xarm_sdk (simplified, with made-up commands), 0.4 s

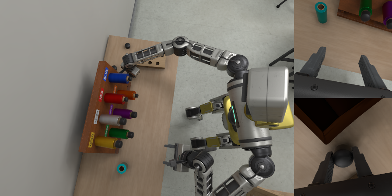R 562 -372 25, 1 -1 -100, 73 -68 1, 35. L 429 137 285, 57 -16 -81, -23 -97 3, 64. Base. Camera 511 85 1228, -2 -23 -97, -99 12 0
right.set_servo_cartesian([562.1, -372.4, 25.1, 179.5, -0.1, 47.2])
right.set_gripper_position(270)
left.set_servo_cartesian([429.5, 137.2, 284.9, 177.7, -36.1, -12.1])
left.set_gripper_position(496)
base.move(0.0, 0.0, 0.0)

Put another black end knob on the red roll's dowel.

right.set_servo_cartesian([537.9, -345.2, 84.3, 168.7, -3.8, 50.0])
right.set_gripper_position(187)
left.set_servo_cartesian([429.1, 137.1, 285.3, 177.8, -36.1, -12.1])
base.move(0.2, -0.1, 0.0)
